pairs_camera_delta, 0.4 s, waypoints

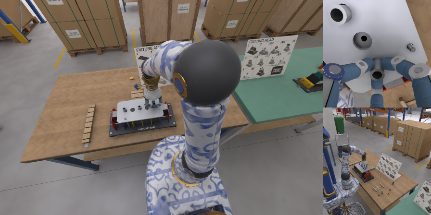R -45 -16 680, 0 56 83, 77 -54 36, 13, tips 0 -14 146, 13 7 146, -13 7 146. Base. Camera 714, 0 -55 -83

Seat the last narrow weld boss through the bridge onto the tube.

position x=+0 y=+4 z=+7 rotation rx=-0.2 ry=+0.1 rz=+0.0 grip=-12 thumb thumb_x=+0 thumb_y=+16 thumb_z=-8 index index_x=-19 index_y=-11 index_z=-12 middle middle_x=+21 middle_y=-11 middle_z=-13 | base forward=+0 left=-1 turn_left=+0.0
